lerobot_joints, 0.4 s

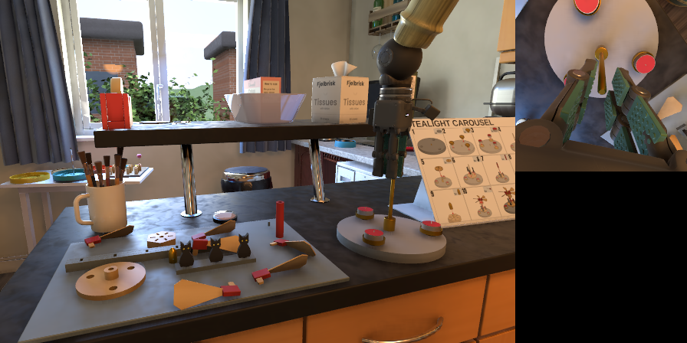R joints 164 28 -40 116 164 34 162, 475 -655 168, 1 0 -100, 27 96 0, 22. Torso joints 711. Base. Camera 390 101 311, 47 -86 -21, -88 -48 0
{"j1.pos": 163.9, "j2.pos": 27.6, "j3.pos": -39.8, "j4.pos": 116.0, "j5.pos": 164.0, "j6.pos": 34.2, "j7.pos": 162.4, "grip.pos": 19, "t1.pos": 711.2, "forward.pos": 0.0, "left.pos": 0.0, "turn_left.pos": 0.0}

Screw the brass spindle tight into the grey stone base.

{"j1.pos": 167.2, "j2.pos": 30.8, "j3.pos": -37.9, "j4.pos": 116.6, "j5.pos": 154.6, "j6.pos": 35.5, "j7.pos": 148.5, "grip.pos": 19, "t1.pos": 711.1, "forward.pos": 0.0, "left.pos": 0.0, "turn_left.pos": 0.0}
